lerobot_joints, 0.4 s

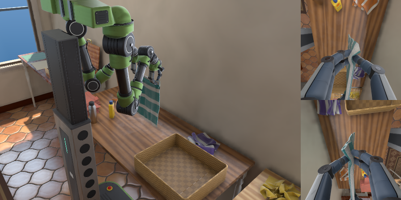R joints -25 3 137 -17 -100 -164, 440 -90 1233, 5 0 -100, -100 -1 -5, 0, tips 0 -8 146, 12 9 147, -12 9 147. L joints -23 3 138 -16 -100 -165, 441 101 1233, 5 0 -100, 100 0 5, 0, tips 0 11 146, 12 -5 147, -12 -5 147. Torso joints 843. Base. Camera -564 -1196 1920, 57 66 -48, 76 -65 1
{"right_j1.pos": -25.4, "right_j2.pos": 3.2, "right_j3.pos": 137.5, "right_j4.pos": -17.1, "right_j5.pos": -99.9, "right_j6.pos": -164.3, "right_grip.pos": 0, "right_thumb_x.pos": 0.0, "right_thumb_y.pos": -8.4, "right_thumb_z.pos": 145.5, "right_index_x.pos": 11.5, "right_index_y.pos": 8.6, "right_index_z.pos": 146.7, "right_middle_x.pos": -11.5, "right_middle_y.pos": 8.7, "right_middle_z.pos": 147.1, "left_j1.pos": -23.4, "left_j2.pos": 2.7, "left_j3.pos": 138.0, "left_j4.pos": -16.1, "left_j5.pos": -99.9, "left_j6.pos": -165.0, "left_grip.pos": 0, "left_thumb_x.pos": 0.0, "left_thumb_y.pos": 10.5, "left_thumb_z.pos": 145.7, "left_index_x.pos": 11.5, "left_index_y.pos": -5.0, "left_index_z.pos": 147.2, "left_middle_x.pos": -11.5, "left_middle_y.pos": -4.7, "left_middle_z.pos": 146.9, "t1.pos": 842.7, "forward.pos": 0.0, "left.pos": 0.0, "turn_left.pos": 0.0}

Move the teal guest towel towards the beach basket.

{"right_j1.pos": -28.1, "right_j2.pos": -3.0, "right_j3.pos": 140.0, "right_j4.pos": -16.2, "right_j5.pos": -104.4, "right_j6.pos": -160.8, "right_grip.pos": 0, "right_thumb_x.pos": 0.0, "right_thumb_y.pos": 16.2, "right_thumb_z.pos": 131.5, "right_index_x.pos": 11.5, "right_index_y.pos": -11.0, "right_index_z.pos": 137.2, "right_middle_x.pos": -11.5, "right_middle_y.pos": -10.8, "right_middle_z.pos": 137.4, "left_j1.pos": -25.7, "left_j2.pos": -3.8, "left_j3.pos": 140.8, "left_j4.pos": -15.2, "left_j5.pos": -104.0, "left_j6.pos": -162.3, "left_grip.pos": 0, "left_thumb_x.pos": 0.0, "left_thumb_y.pos": -15.7, "left_thumb_z.pos": 131.2, "left_index_x.pos": 11.5, "left_index_y.pos": 15.7, "left_index_z.pos": 136.5, "left_middle_x.pos": -11.5, "left_middle_y.pos": 15.4, "left_middle_z.pos": 136.2, "t1.pos": 842.7, "forward.pos": 0.0, "left.pos": 0.1, "turn_left.pos": 0.0}
